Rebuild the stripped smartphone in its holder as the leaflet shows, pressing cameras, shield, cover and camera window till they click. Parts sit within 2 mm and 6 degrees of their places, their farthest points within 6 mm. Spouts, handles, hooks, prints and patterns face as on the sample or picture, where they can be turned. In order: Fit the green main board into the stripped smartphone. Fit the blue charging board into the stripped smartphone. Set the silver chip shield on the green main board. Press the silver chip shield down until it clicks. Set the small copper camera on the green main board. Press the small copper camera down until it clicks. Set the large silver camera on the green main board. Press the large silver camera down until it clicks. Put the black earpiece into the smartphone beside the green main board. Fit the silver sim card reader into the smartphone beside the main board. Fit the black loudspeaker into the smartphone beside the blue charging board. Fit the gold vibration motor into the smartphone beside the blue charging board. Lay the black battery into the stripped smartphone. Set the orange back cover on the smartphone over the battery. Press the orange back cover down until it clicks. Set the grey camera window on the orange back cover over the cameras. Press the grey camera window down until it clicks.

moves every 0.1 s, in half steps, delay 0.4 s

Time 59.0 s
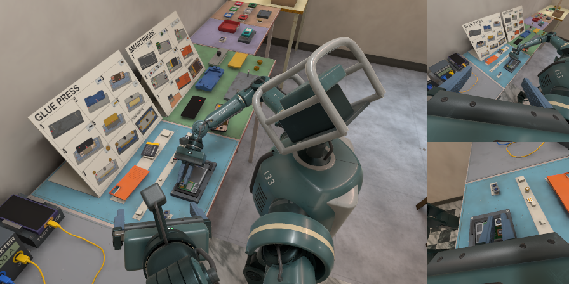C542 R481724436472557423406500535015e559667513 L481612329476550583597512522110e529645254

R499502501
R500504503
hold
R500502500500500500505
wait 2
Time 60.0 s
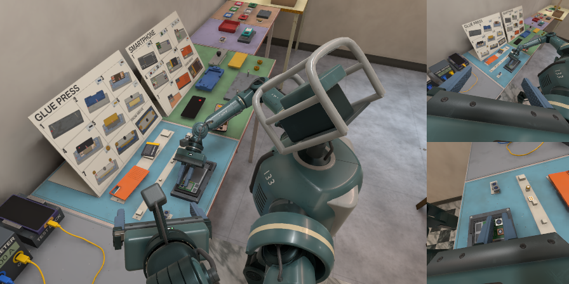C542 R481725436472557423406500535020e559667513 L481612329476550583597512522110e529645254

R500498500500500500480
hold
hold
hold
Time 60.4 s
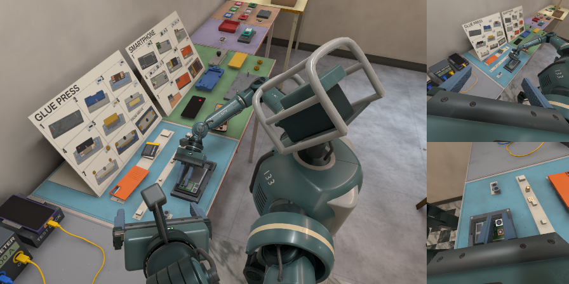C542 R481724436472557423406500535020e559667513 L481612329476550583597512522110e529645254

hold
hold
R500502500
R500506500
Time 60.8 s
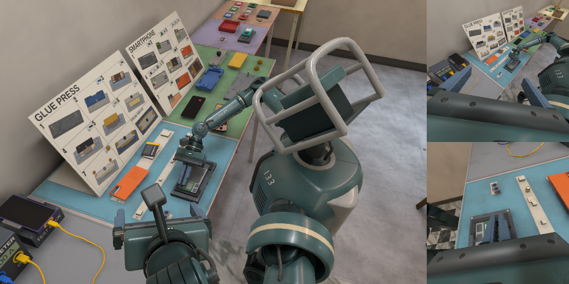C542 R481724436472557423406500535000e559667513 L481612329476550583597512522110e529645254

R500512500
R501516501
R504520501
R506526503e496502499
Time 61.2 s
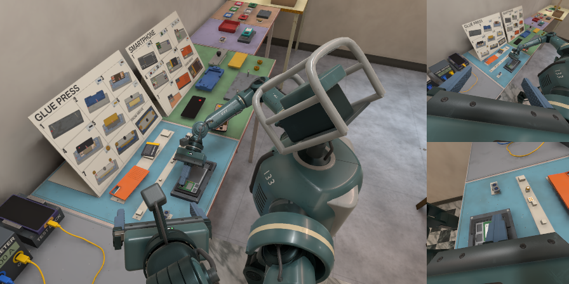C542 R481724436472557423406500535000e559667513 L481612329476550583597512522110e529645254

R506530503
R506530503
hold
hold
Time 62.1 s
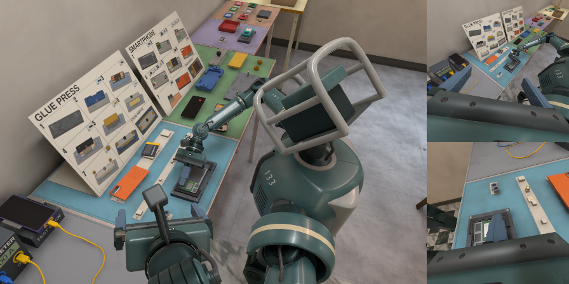C542 R481725436470555422406499535000e559668513 L481612328475550583597512521110e529645254

R496480510503500497500
R493474527501502499500
R484478561500506500500
R476486590500508500525
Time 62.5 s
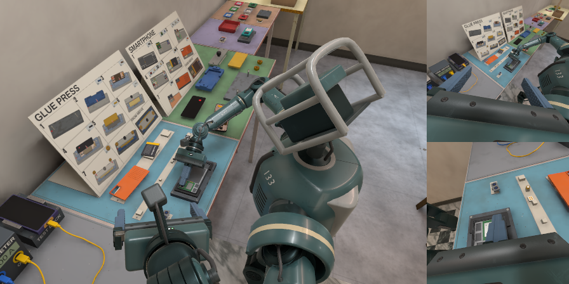C542 R481725436471556422406500535000e559667513 L481613329476550583597512521110e529645254

R473496604500510500500
R472506606500510500500
R473520601501510499500
R475532592501508499500
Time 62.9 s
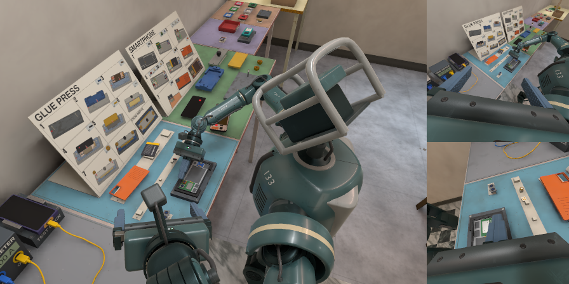C542 R478720446469557424407500538000e562665514 L481612328476550583597512522110e529645254

R482534562500506500500e486512494
R491532531e487508496
R498520510
hold
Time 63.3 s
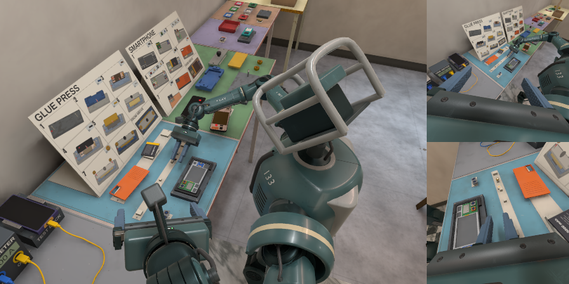C542 R472722469464557426410501544025e563667514 L481612329476550583597512522110e529645254

hold
R500506500
R499512501
R500510500500500500485
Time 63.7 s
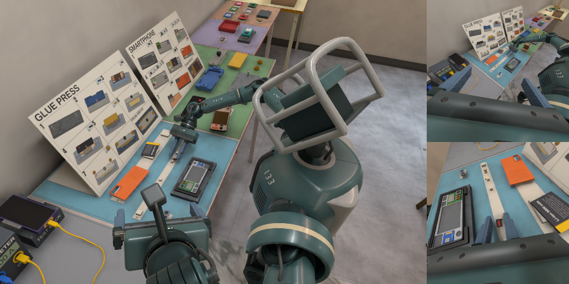C542 R471728475463557427411501546025e561668513 L481613329476550583597512521110e529645254

R500502500
hold
hold
R501494496501500499497
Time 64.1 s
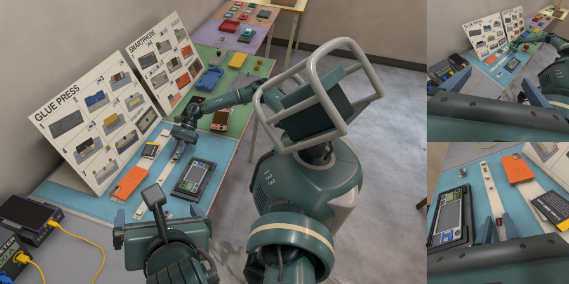C542 R471729475463557427411501546024e561669513 L481612329476550583597512522110e529645254

R504480490503500497500
R513470473510498493500
R525468448519494488500
R534470428526492483500
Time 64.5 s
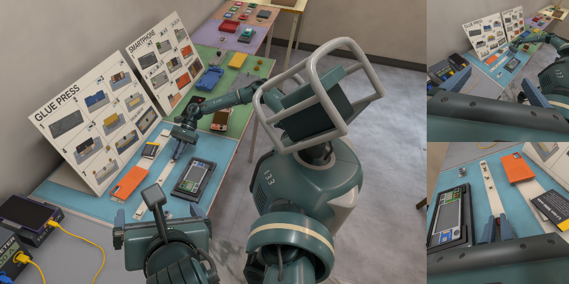C542 R471729475463557427411501546011e561668513 L481612329476550583597512522110e529645254

R538478424527492482500
R541488421529492481500
R539496420529492481500
R538500421530492482500e446464485
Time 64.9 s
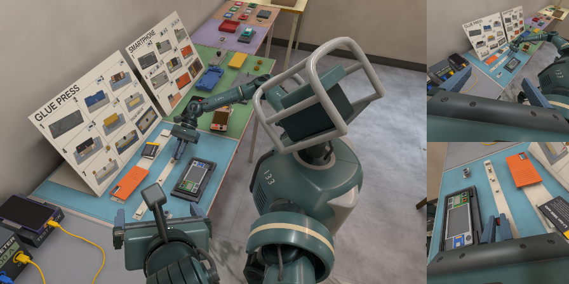C542 R475723466469567432410502543011e562661515 L481612329476550583597512522110e529645254

R538504421530492482500e434462478
R538510427527492485500e430470471
R533516437523494486500
R525518454517496489500
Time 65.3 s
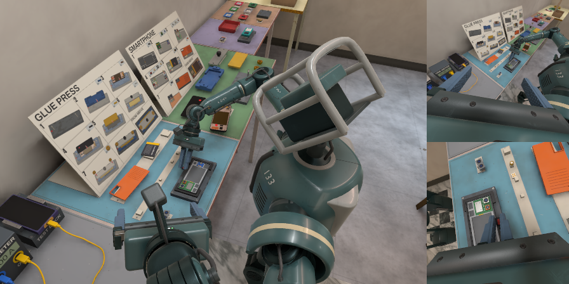C542 R484721449484584448408506539011e554654513 L481612329476550583597512522110e529645254

R513518473511498495500
R506514489
R501506496501500499500
R500502497
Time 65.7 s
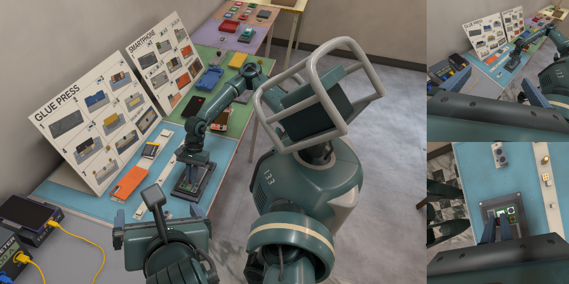C542 R491723434496594466407509535011e540649506 L481612329476550583597512521110e529646254

hold
R500500500
hold
hold
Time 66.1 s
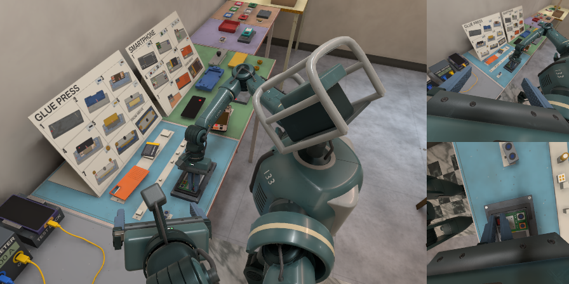C542 R493726432498595470407509535011e538649505 L481612329476550583597512521110e529646254

R500502500
R500504500
R500504500
R500504500500500500505
hold
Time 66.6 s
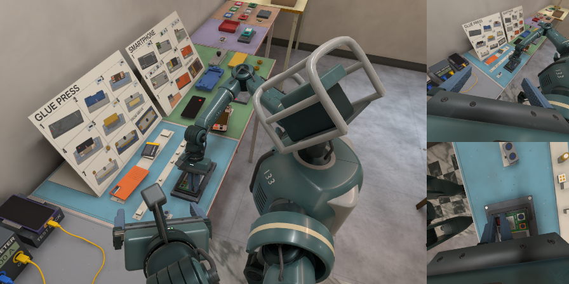C542 R493726432498595470407509535011e538649505 L481612329476550583597512521110e529646254

hold
hold
R500498500
R492490500496500501500
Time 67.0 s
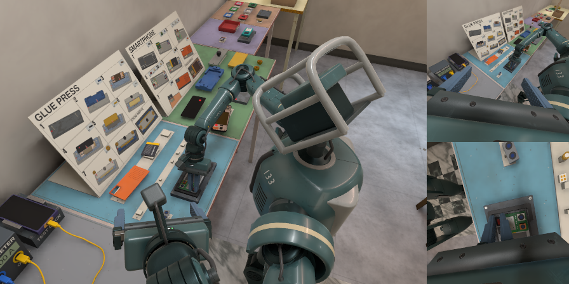C542 R493726432498595470407509535016e538650505 L481612329476550583597512521110e529646254

R480480500493500504500
R456478498486500508500
R432480496479500512510
R419488497473500515500
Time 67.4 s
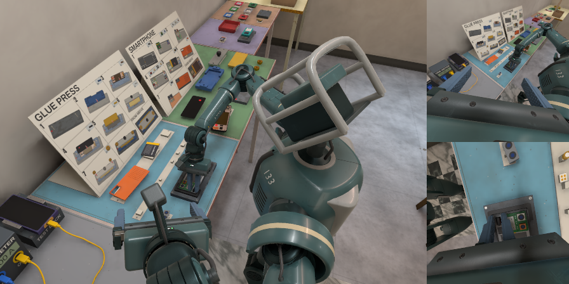C542 R492726432498595469407509535016e538649505 L481612329476550583597512521110e529646254

R417496497471498517500
R414502497471498517500
R415510496473500515500
R422520497474500514500
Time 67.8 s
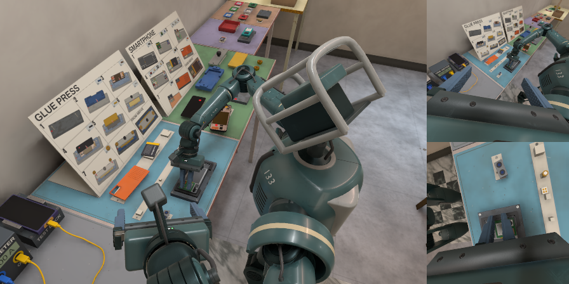C542 R481721431491590457406507534021e538653505 L481612329476550583597512521110e529646254

R432528499477500514500
R455530499484500510500
R479526498493500504500
R493514498
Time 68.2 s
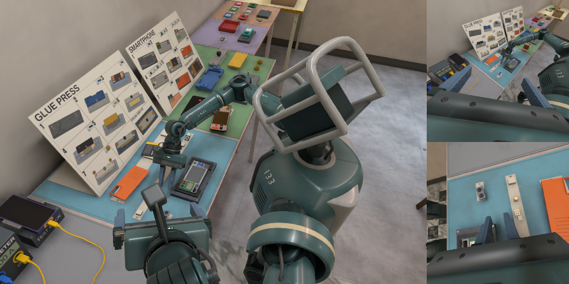C542 R462723430482577439405503532026e534664502 L481612329476550583597512522110e529646254

R499504499500502503500
hold
R501500501500500500500
hold
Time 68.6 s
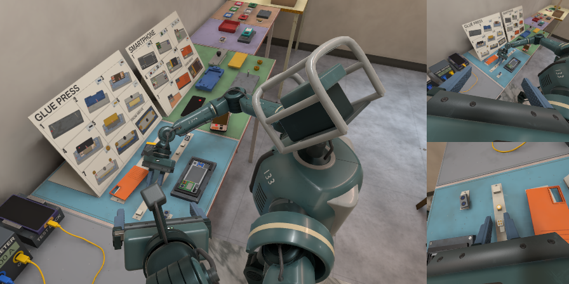C542 R454729430478569431405501531026e532671498 L481612329476550583597512522110e529646254

hold
R501508499
R501514499500500500485
R500510500
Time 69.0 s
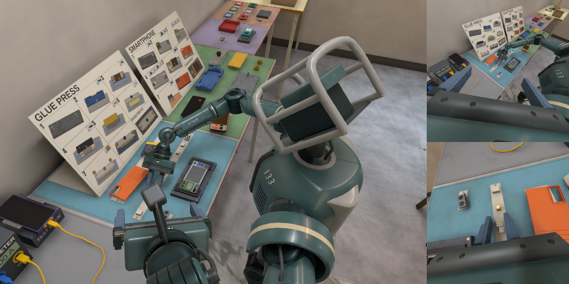C542 R454729430477569431405500532026e532671499 L481612329476550583597512521110e529646254

hold
hold
R500498500
R506486500e501484507
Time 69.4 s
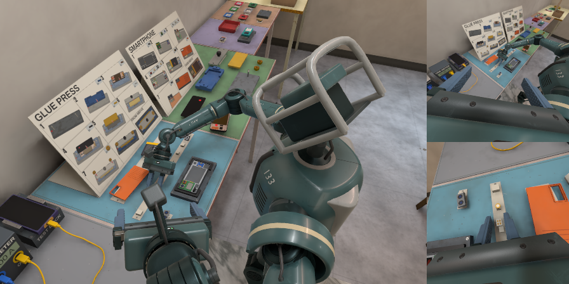C542 R454731430477569431405501532019e532672498 L481612329476550583597512521110e529646254

R517472503
R544464508500500497500
R571462512499502496500
R587468515497502494500
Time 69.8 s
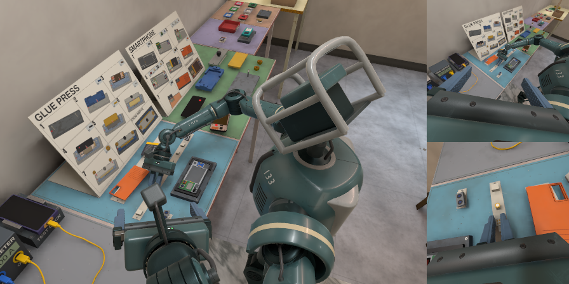C542 R454730430477569431405501532012e532671499 L481612329476550583597512521110e529645254

R595480517497502494500
R597490517497502494500
R596498516497500491500
R585508513499500493500
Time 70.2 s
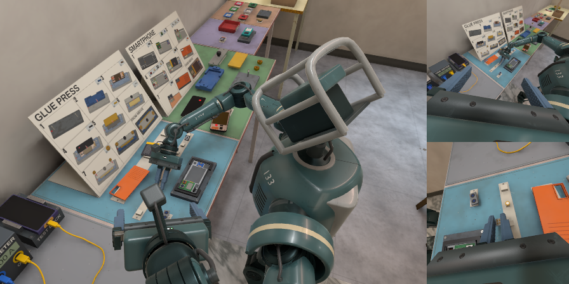C542 R466722432478569431406502533012e543665507 L481612329476550583597512521110e529645254

R566516511499500496500
R541518508
R520516503499500499500
R507512502
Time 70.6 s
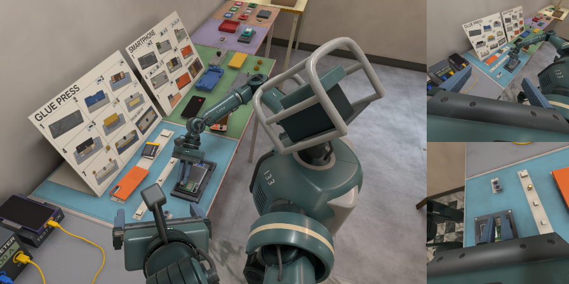C542 R487721436480569430406508534012e560663514 L481612329476550583597512521110e529645254

hold
hold
hold
R500502500
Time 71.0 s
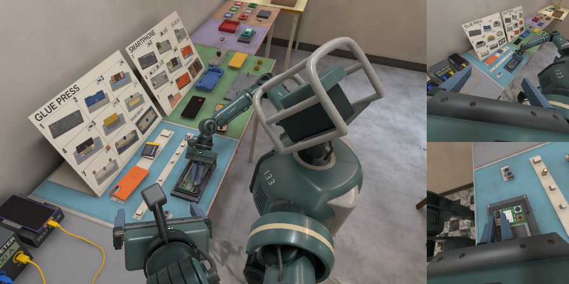C542 R494724437481569430407509534012e565664515 L481612329476550583597512521110e529645254

R499504501
R500504500
R500502500500500500505
hold
hold
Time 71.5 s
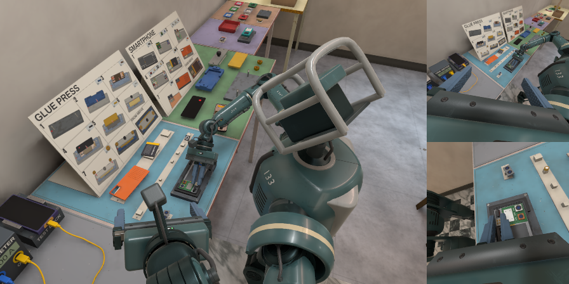C542 R495725437481569430407509534012e565664515 L481612329476550583597512522110e529645254

hold
R499498501
R497492511501500499500
R495484527504500499500e506482503
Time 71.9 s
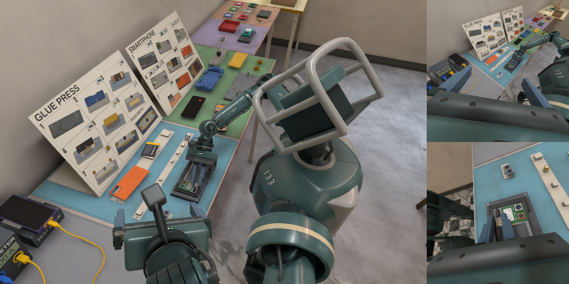C542 R495725437481569430407509534017e565664515 L481612329476550583597512522110e529645254

R491482554510498499500
R486484580514496497516
R482486596516496499500
R482492599517498497500
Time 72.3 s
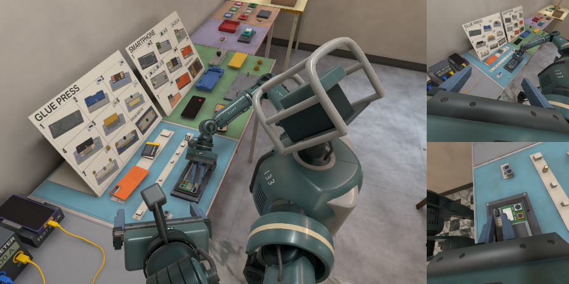C542 R494724439481569430407510534017e566662515 L481612329476550583597512522110e529645254

R481496602517498497500
R481500602518496499500
R481502602518496499500
R481506602517498497500
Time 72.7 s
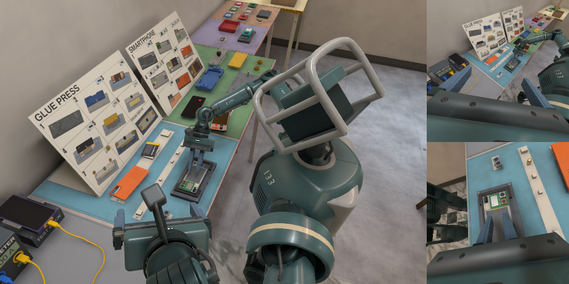C542 R491720457484576438406507533031e569659516 L481612329476550583597512522110e529645254

R481510602517498497500e480492497
R482514599518496499500e475492497
R483520595518496499500
R485526585516498499500
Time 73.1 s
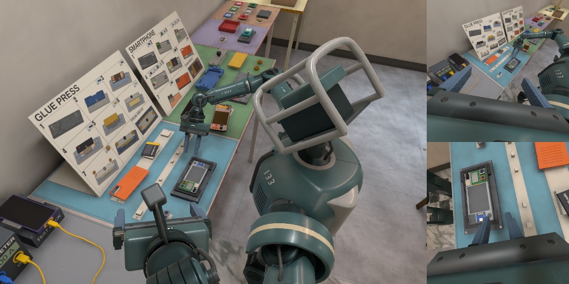C542 R487720480486584448405504532033e567658516 L481612329476550583597512522110e529645254

R489526558510498499500
R494524528507500499500
R497514511
hold
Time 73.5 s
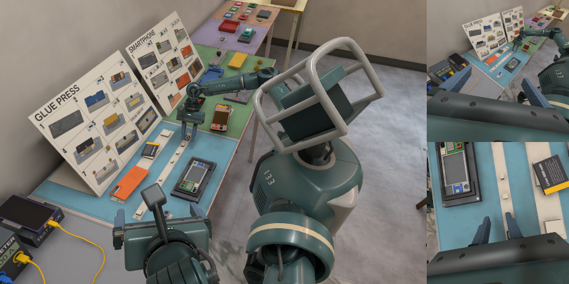C542 R483724501488590458404501530033e562658515 L481613329476550583597512521110e529645254

hold
hold
R501508499
R501512499500500500484
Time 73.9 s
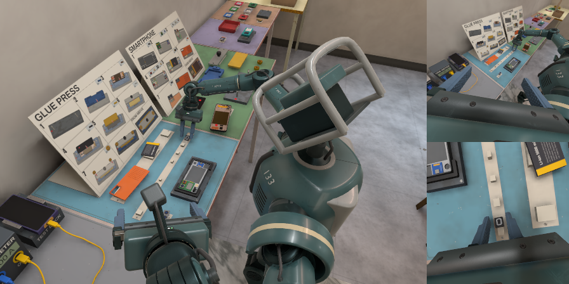C542 R482728507489592462404501529033e559659514 L481612329476550583597512522110e529645254

R500510500
hold
hold
R501496499
R504484490496500501500
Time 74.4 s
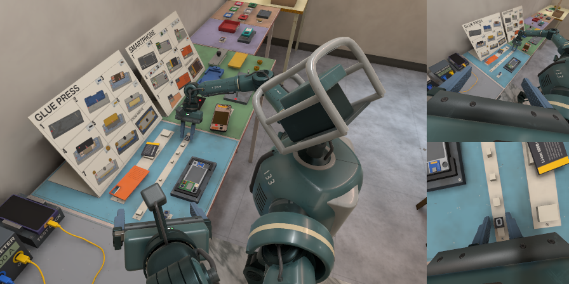C542 R482730507489592462404501529024e559660514 L481612329476550583597512522110e529645254

R510470479490500501500
R525464448482502501500
R539464420472506502500
R545472406465506504500
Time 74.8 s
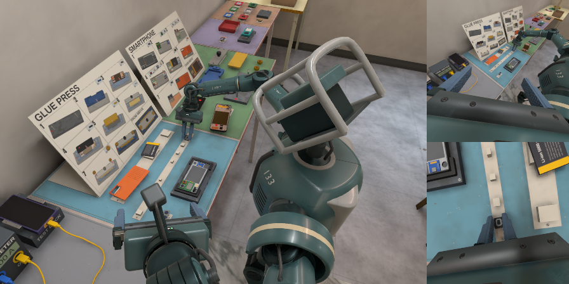C542 R482728506489591461404501529019e560659514 L481612329476550583597512522110e529645254

R547482402462506504500
R547492399460506505500
R548498400460506505500
R544508410465504504500
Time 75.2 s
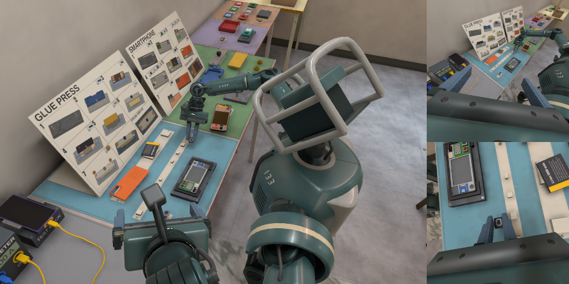C542 R490721491486582445405505532019e571659516 L481612329476550583597512521110e529645254

R536516426470504504500
R525518451480504503500
R513518476490502501500
R504512490
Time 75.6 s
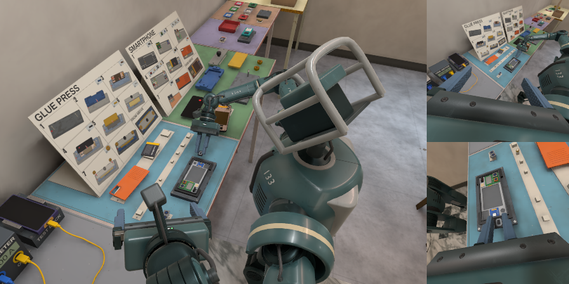C542 R500721470480563425406511534019e581660517 L481612329476550583597512521110e529645254

hold
hold
hold
R500502500
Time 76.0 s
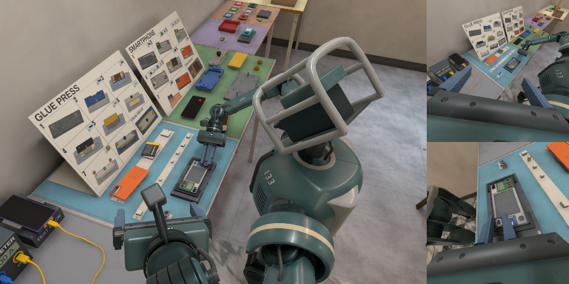C542 R503724462478555419407513534019e583662516 L481612329476550583597512521110e529645254

R500504500
R500506500
R500504500500500500505
hold
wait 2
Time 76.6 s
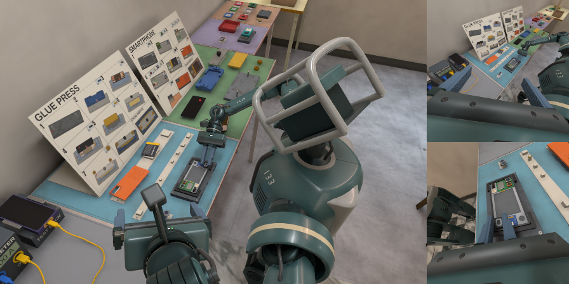C542 R503725462478555420407513534019e583662516 L481612329476550583597512521110e529645254

hold
R499492499503504500500
R497484494507510499500
R495482486511518497503
